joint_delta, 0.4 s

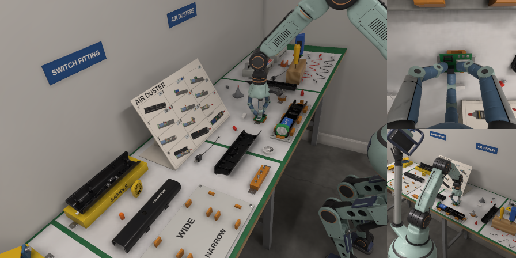R joints -22 30 98 -6 42 -47, 455 192 828, 0 0 -100, 29 96 0, 15, tips 0 -16 146, 16 9 146, -11 6 147. Torso joints 202. Base. Camera -186 1091 1498, 65 -52 -55, -68 -72 -12

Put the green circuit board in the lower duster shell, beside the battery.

R500425537510539491485t500510496i487493493m513492491 B500500500
